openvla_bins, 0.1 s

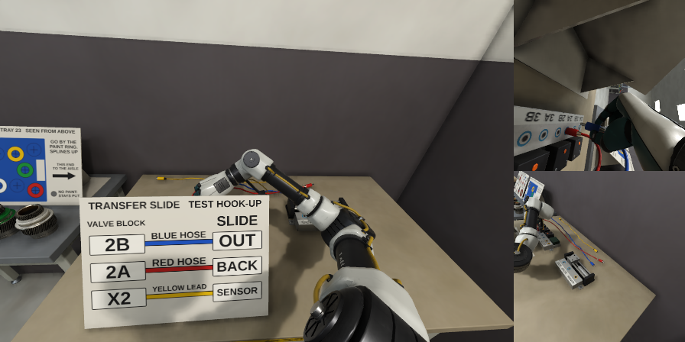R -187 104 626, -70 38 60, -46 40 -79, 3, tips 17 35 124, 16 59 125, 7 45 63, -10 43 56, -22 42 50. Base. Head -50 30. Camera 560, 5 -84 -54

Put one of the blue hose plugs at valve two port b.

127 131 135 128 127 128 1 128 129 128 128 128 128 128 128 128 128 128 128 128 128 128 128 128 128 128 128
